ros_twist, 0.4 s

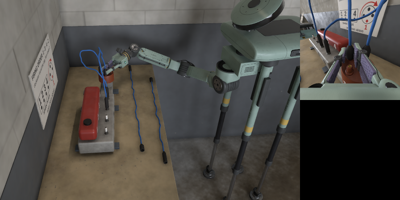R 842 -318 178, 80 58 -16, 58 -81 0, 21. Base. Camera 1009 1199 1091, -22 -77 -60, -96 27 2

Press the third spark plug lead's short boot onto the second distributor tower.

twist: {linear: {x: 0.001, y: 0.000, z: -0.009}, angular: {x: -0.01, y: -0.01, z: 0.02}}
gripper: {position: 0.036}
cmd_vel: {linear: {x: 0.000, y: 0.000}, angular: {z: 0.000}}
